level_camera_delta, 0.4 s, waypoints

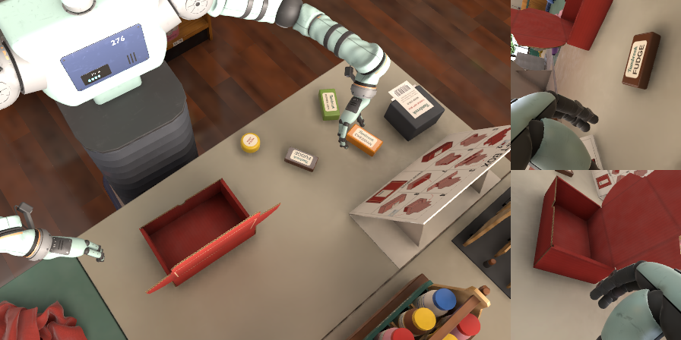R -383 981 264, 0 100 0, 100 0 -3, 54, tips 13 6 104, 18 73 105, 3 73 105. L 277 1020 615, 29 92 -26, 66 0 75, 76, tips 12 5 105, 17 -83 106, 3 -83 105. Base. Camera 1123, 1 90 44, 100 -1 0

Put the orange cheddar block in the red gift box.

R500500500500500500501t500501501i500501500m500500500 L551524531495496494499t500500500i500500500m500500500 B500500500
